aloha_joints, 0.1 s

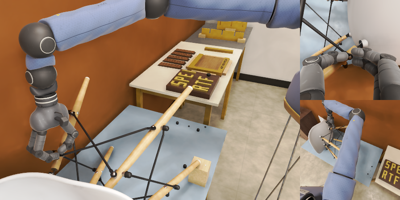R joints 93 18 -100 66 -76 11 94, 947 -39 356, 0 15 -99, 70 71 11, 7, tips 0 -16 159, 15 11 158, -15 16 161. Torso joints 760. Base. Camera 686 528 889, -5 -86 -51, -100 6 0
[1.615, 0.306, -1.737, 1.155, -1.330, 0.198, 1.640, 0.05, 0.000, -0.016, 0.159, 0.015, 0.011, 0.158, -0.015, 0.016, 0.161, 0.760, 0.000, 0.000, 0.000]

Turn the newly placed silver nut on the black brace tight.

[1.666, 0.279, -1.850, 1.134, -1.285, 0.310, 1.428, 0.05, 0.000, -0.017, 0.159, 0.015, 0.012, 0.158, -0.015, 0.016, 0.161, 0.758, 0.000, 0.000, 0.000]
